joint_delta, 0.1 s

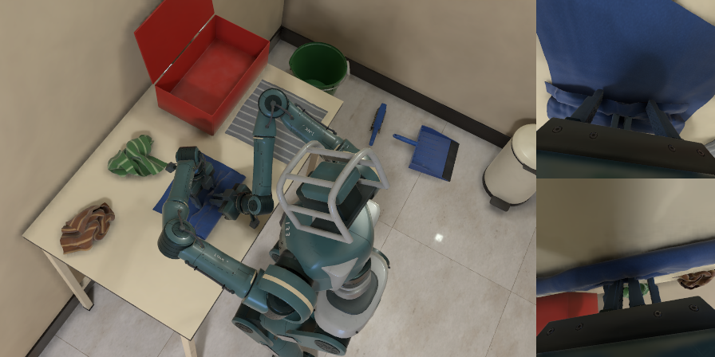R joints 110 5 -122 130 -135 86 -47, 402 -16 27, 77 1 -64, -2 100 -1, 10. L joints 102 6 -111 76 -59 80 63, 440 -15 20, -25 -1 -97, 0 -100 1, 76. Torso joints 263. Base. Camera -59 686 1758, 18 -44 -88, -86 -50 7

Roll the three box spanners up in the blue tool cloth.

R500503498496499495496500 L499499500495500502497500 B500500500
